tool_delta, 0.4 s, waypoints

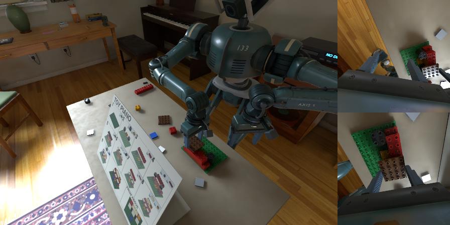R 85 564 451, 0 100 0, -81 0 -59, 63. L 261 512 401, 0 100 0, -100 0 -4, 78. Base. Camera 633, -2 66 75, 100 4 0

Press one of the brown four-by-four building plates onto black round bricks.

R500501502500500499487 L500500500 B500500500
